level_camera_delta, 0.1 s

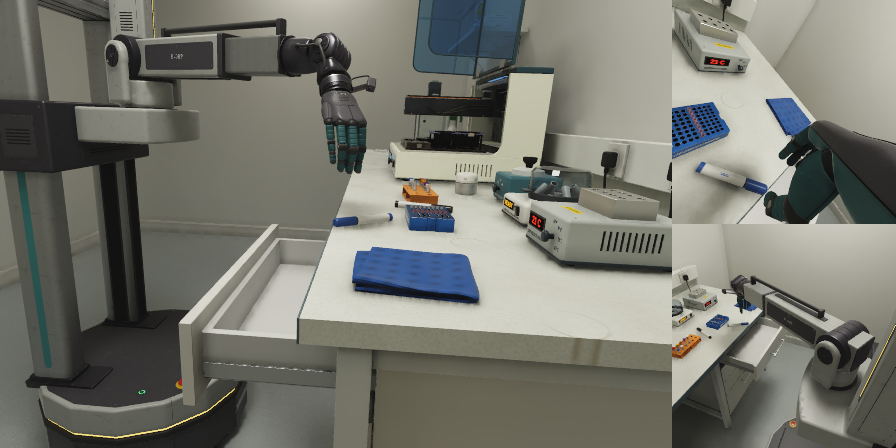R 29 87 827, 0 100 4, 28 4 -96, 46, tips 15 17 122, 21 78 123, 4 78 123, -12 79 120, -28 81 107. Camera 1009, 1 24 97, 100 -3 0

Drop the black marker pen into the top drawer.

R535504545501518500501t500499500i500500500m500500500r500500500l500500501
